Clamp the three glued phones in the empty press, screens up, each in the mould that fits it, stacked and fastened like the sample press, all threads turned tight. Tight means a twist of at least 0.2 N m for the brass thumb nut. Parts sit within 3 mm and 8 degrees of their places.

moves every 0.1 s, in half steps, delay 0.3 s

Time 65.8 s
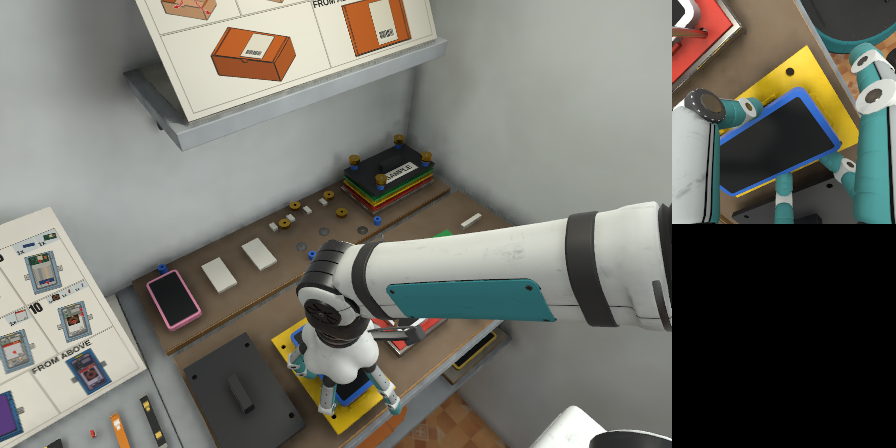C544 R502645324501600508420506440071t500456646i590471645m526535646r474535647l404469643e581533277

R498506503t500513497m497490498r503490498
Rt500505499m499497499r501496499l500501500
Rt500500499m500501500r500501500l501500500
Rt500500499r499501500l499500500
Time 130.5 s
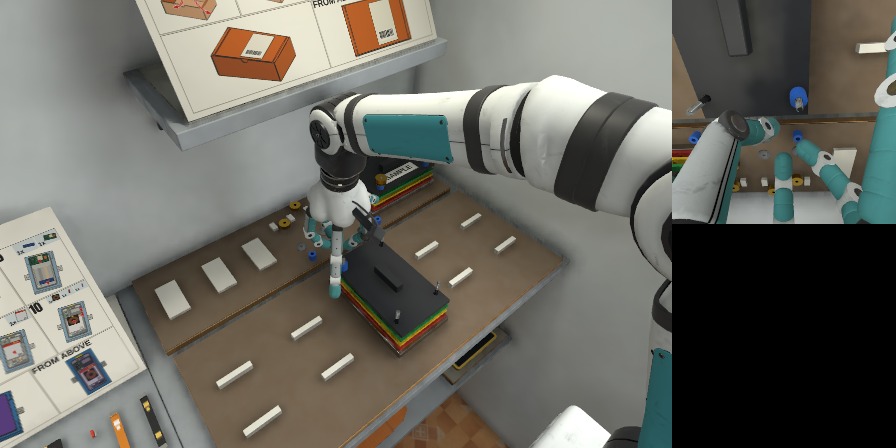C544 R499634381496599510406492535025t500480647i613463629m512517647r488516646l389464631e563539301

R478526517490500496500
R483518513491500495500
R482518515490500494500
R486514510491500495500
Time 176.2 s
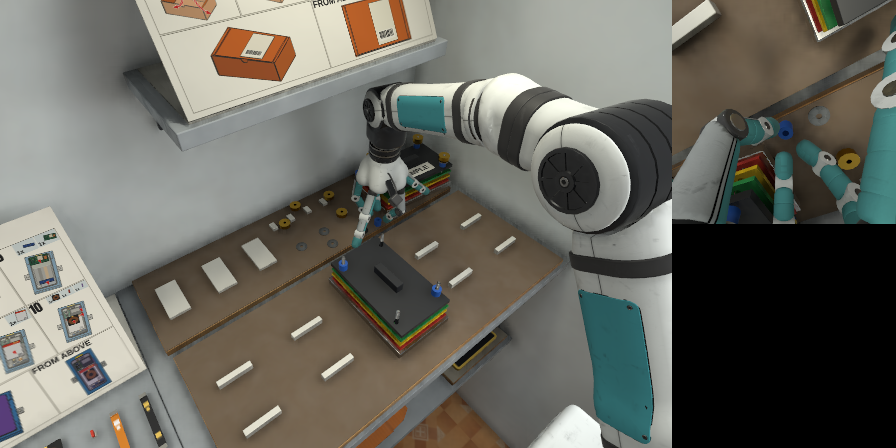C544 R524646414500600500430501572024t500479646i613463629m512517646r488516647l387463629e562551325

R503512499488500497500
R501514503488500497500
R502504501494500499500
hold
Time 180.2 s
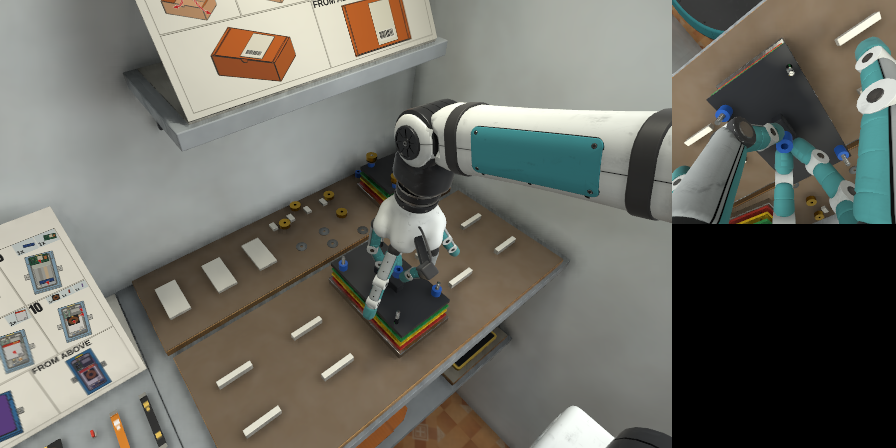C544 R526625355495600500437497578011t500487646i593470643m508511647r492511647l400468640e583533275

R502504466499502497500
R501500479t500506497m498495497r502496498
hold
R502500501498500499500
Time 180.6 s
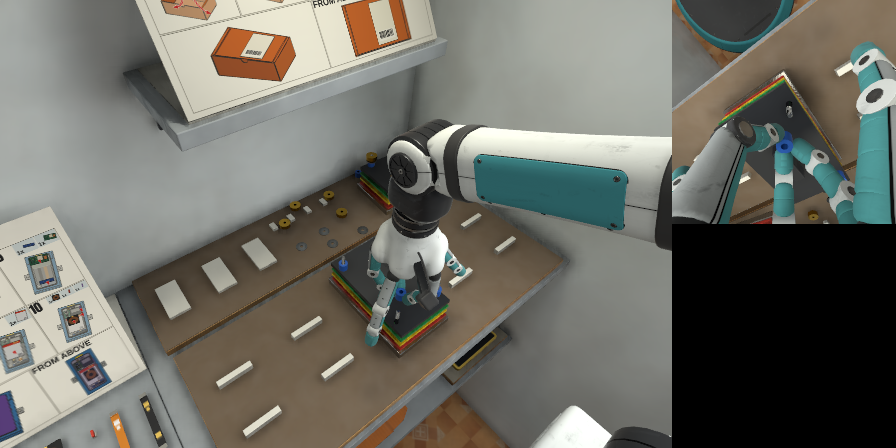C544 R526626346500600500437500578011t500487646i590471645m508511647r492511646l400468640e587533271

Ri501500500
R501500498
R499502490
R496504483
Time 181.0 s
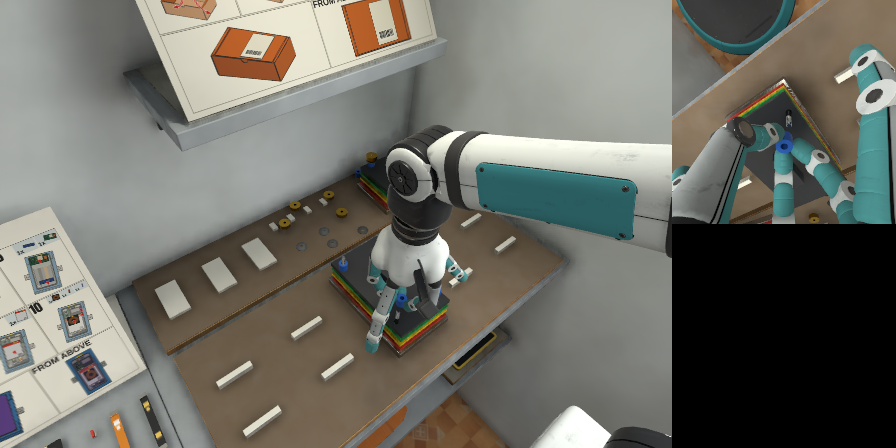C544 R526626344500600500438500578011t500486646i590471645m508511646r492511647l400468640e588533269

R496504488
R498506496
R501506503
R502506504
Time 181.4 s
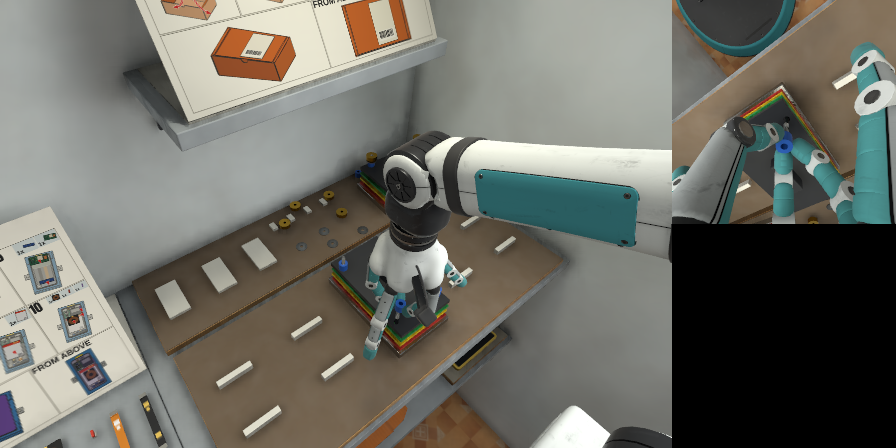C544 R525627341500600500438501578011t500486646i591471645m508511646r492511647l400468640e589534269

R503506502
R502508501
R502516501
R503526499
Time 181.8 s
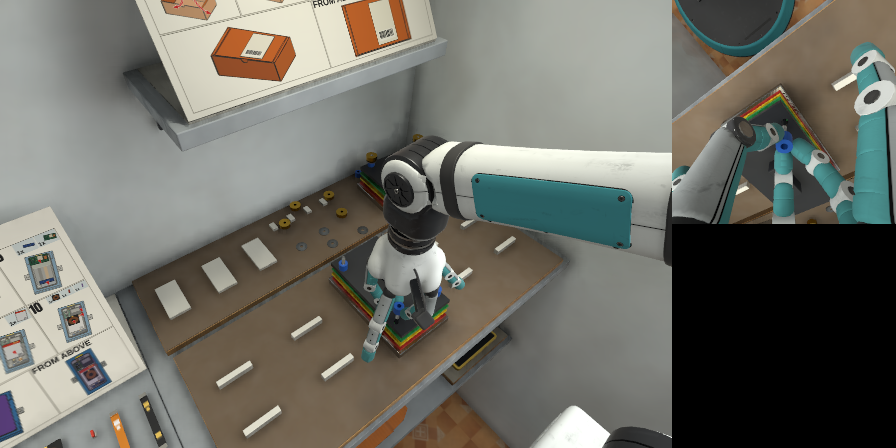C544 R525629342500600500438500578011t500486646i591471645m508511646r492511647l400468640e588534269

R503530499i500499499r503497498
R501526498t500505497m498496498r503498498
R500516500t500502499i501500500m499499499r501499499
Rt500499500i501500500m500501500r499500500
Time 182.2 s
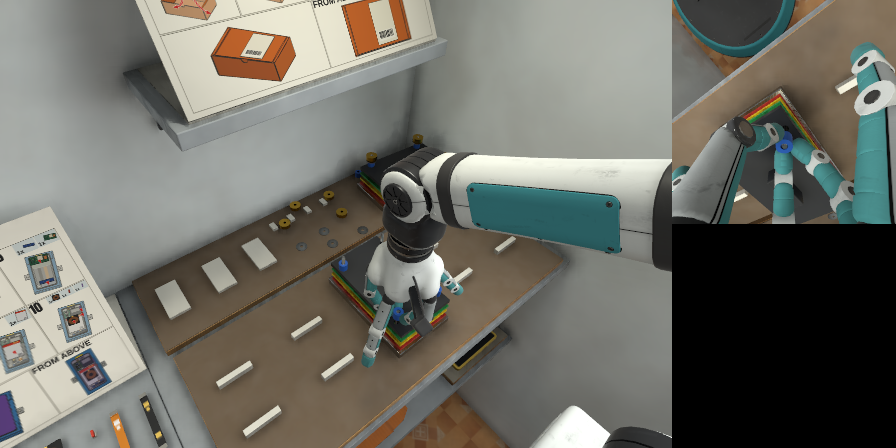C544 R525634342500600500438501578011t500486646i590471645m508511646r492511647l400468640e587533271

Rr499500500
Rt500499500m501500500r499501500
Rt500499500m501501500r499501500
Rt500497500m502502500r498503500
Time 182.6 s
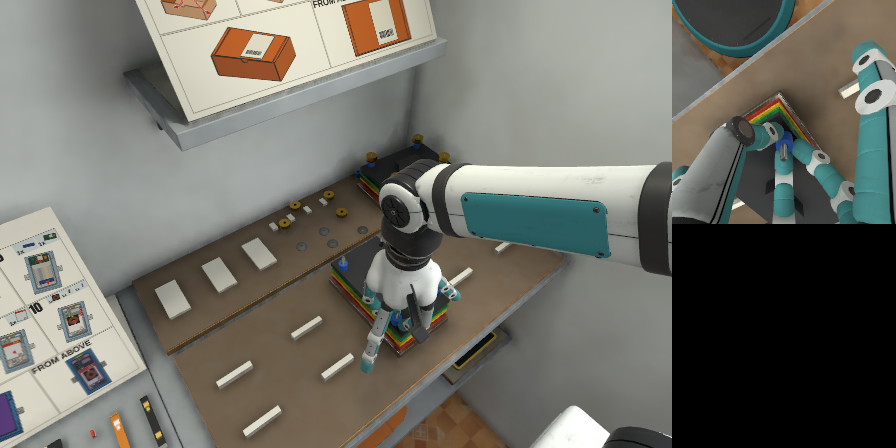C544 R525636342500600500438501578014t500485647i591470644m509513647r491511647l400468640e586533272

Rt500495500i507498496m503504500r497504500l496499497
Rt500496500i513496492m502503500l494498495
R503500502i516495490r498503500
Ri512496491l493498494
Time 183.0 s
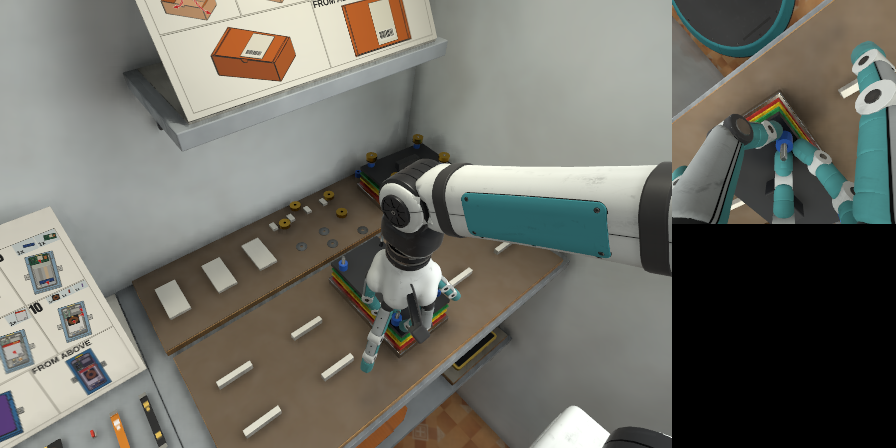C544 R525636342500600500438501578019t500482647i592470644m510514646r490514647l399467640e587533272

Ri509497492l492497493
Ri506498494
Ri505498496
hold
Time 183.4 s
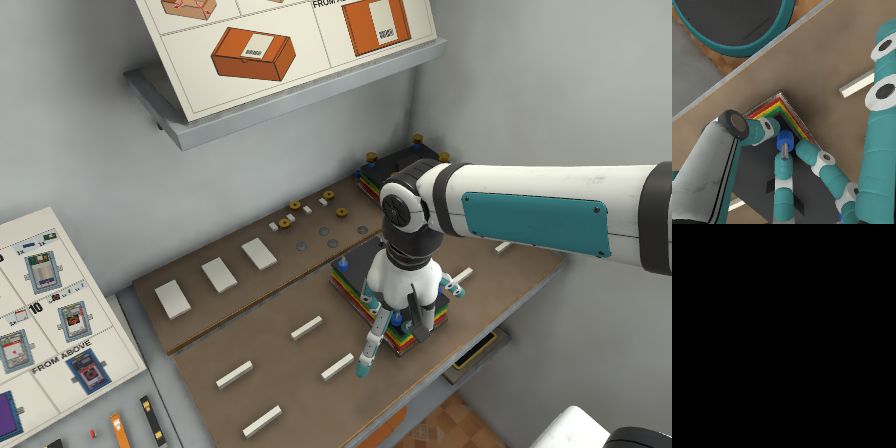C544 R525636342500600500438501578024t500480647i607466634m512516647r488516647l393465634e586533272

hold
R502480501
R502462501500502500500t500502500m499499500r501499500
R506454509501504498500t500505500m497496500r503496500
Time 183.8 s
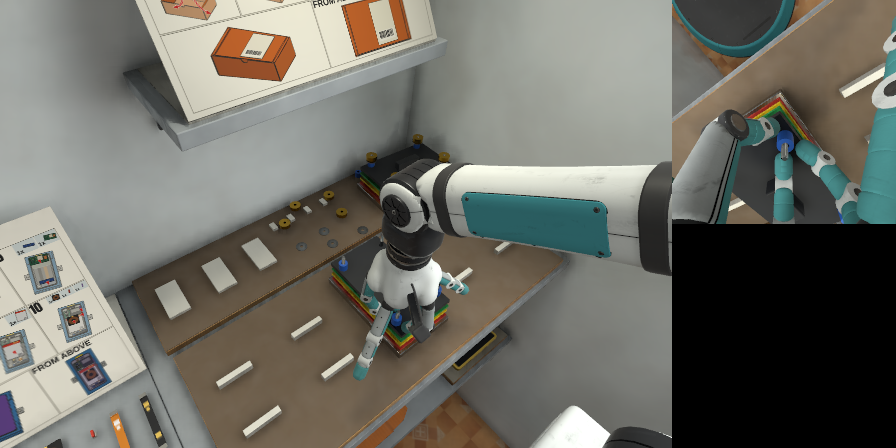C544 R525636342500600500438501578024t500480647i613463629m512516647r488516647l388463630e586533272

R509456520503506495500t500505500
R509470531505510491500t500504500m497496500r503496500
R510484541509512489500t500504498m498497498r502497498l501500500
R508492547512512488500t500501500m499499500r501499500l499500499
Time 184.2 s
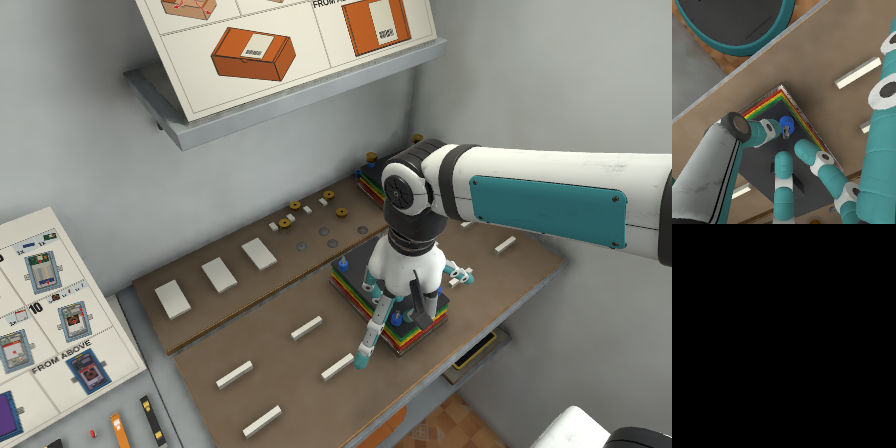C544 R526627344502600501440501580018t500484647i613463629m510514647r490514647l388463630e588533270

R507494554512514488500l499500499
R509492574518522485500r500500501
R512490594524528480500
R519484606527528479500
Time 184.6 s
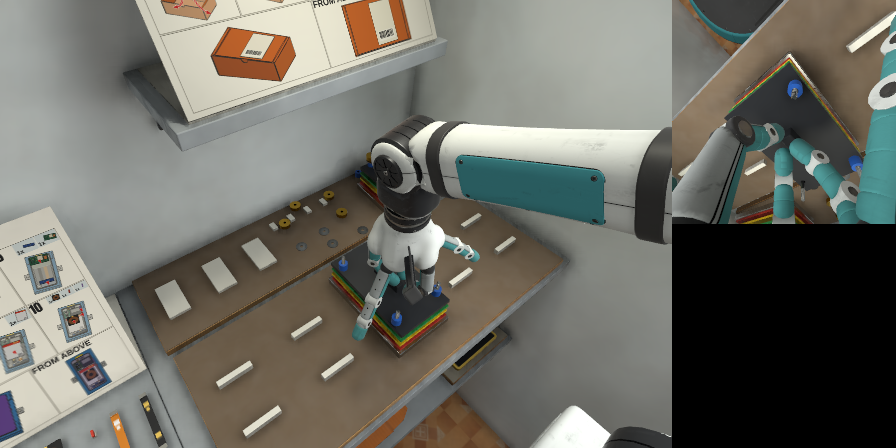C544 R528625354511599508448499585013t500486646i613463629m508512646r491512646l387463629e584533275

R526482610529528480500
R526482610533530481500
R516484608538530481500
R506490600539524482500
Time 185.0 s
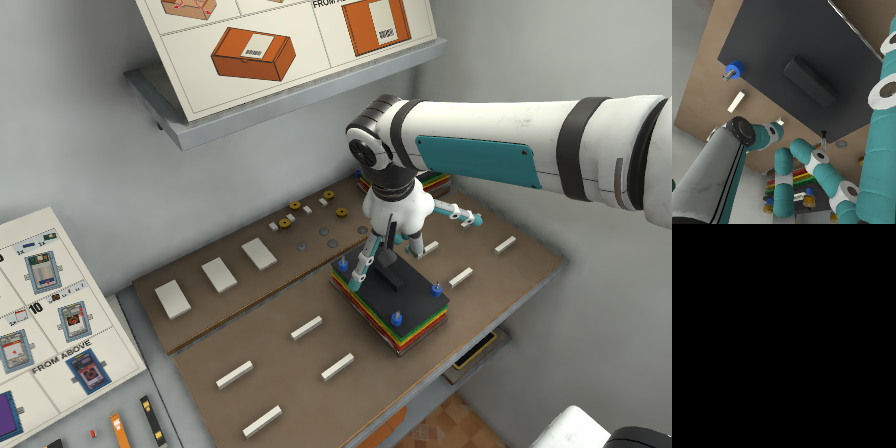C544 R531622373526595520464491593013t500486647i613463629m508512647r491512647l387463629e577534283

R501496585540520485500
R502498562534514490500
R503498544528508493500
R505496550529508492500
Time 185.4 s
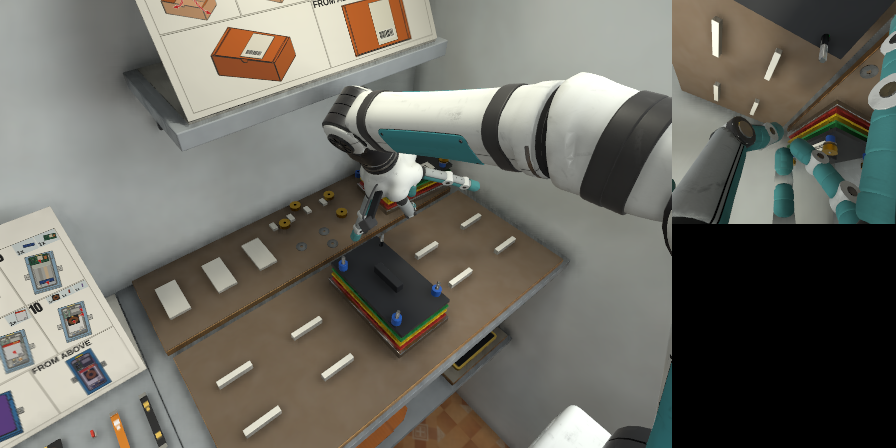C544 R534620396544583536480470593013t500486647i613463629m508512647r491512647l387463629e567537296

R506496567534512490500
R503496591537516490500
R499496605539518491500
R492496601536516494500
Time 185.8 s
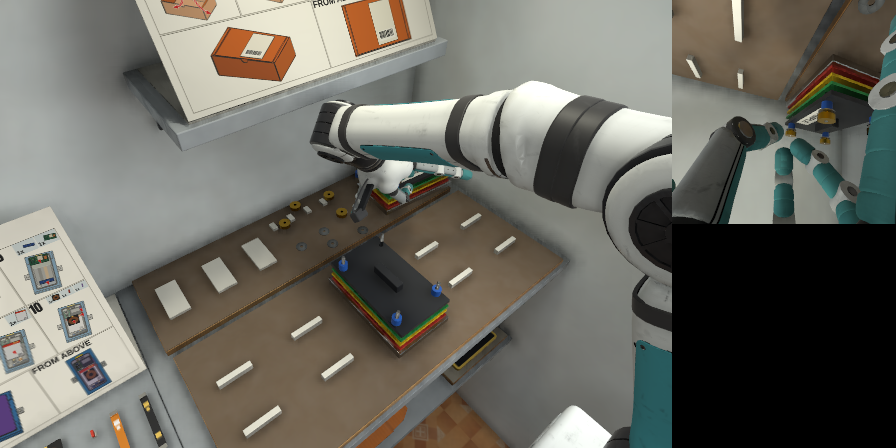C544 R535619409552570549486451586013t500486647i613463629m508512647r491512647l387463629e562539302

R487496586530512497500
R491496560522508499500
R496496545516506501500
R507488549517506499500
